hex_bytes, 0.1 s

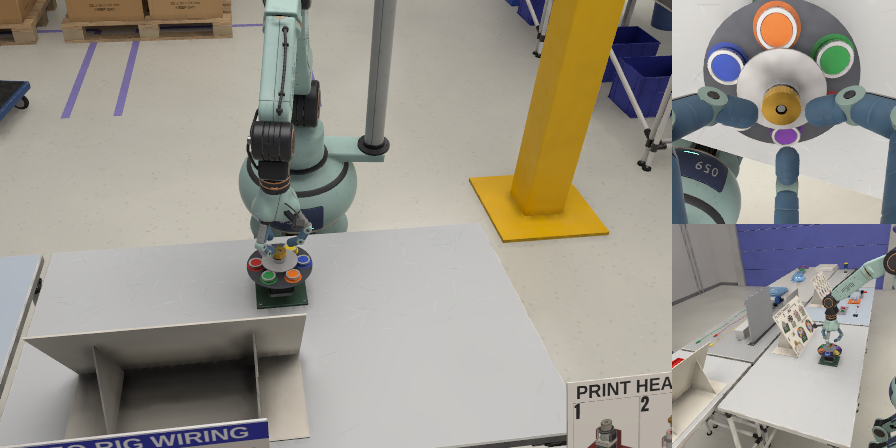R -103 866 1047, 0 100 0, -100 0 -5, 37, tips 0 -28 132, 23 11 132, -21 15 132. Base. Camera 990, 1 61 79, 100 -2 0

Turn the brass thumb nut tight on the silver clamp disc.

76489976780080080083A8007D382D800800800800800800800800800
